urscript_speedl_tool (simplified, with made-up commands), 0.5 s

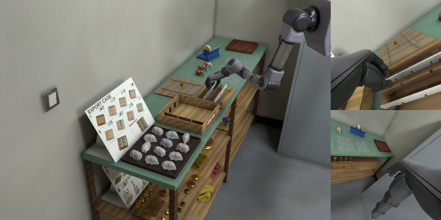R 1021 736 2158, 0 100 0, -23 0 97, 96, tips 15 -12 123, 26 105 124, 5 106 125, -16 106 122, -40 102 103. L 301 987 1935, -13 99 4, 94 13 -31, 14, tips 15 -33 124, 22 -61 126, 5 -61 126, -11 -40 66, -27 -37 59. Base. Camera 1081, 0 51 86, 100 0 0

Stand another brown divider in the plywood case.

right: speedl(in_tool([0.000, 0.000, 0.000, 0.00, 0.00, 0.00]), a=5)
right: rq_move(0)
right: set_thumb([0.000, 0.000, 0.000])
right: set_index([0.000, 0.000, 0.000])
right: set_middle([0.000, 0.000, 0.000])
right: set_ring([0.000, 0.000, 0.000])
right: set_little([0.000, 0.000, 0.000])
left: speedl(in_tool([0.105, 0.031, 0.039, 0.01, 0.04, 0.29]), a=5)
left: rq_move(218)
left: set_thumb([0.000, 0.000, 0.000])
left: set_index([0.000, 0.000, 0.000])
left: set_middle([0.000, 0.000, 0.000])
left: set_ring([0.000, 0.000, 0.000])
left: set_little([0.000, 0.000, 0.000])
set_base([0.000, 0.000, 0.000])
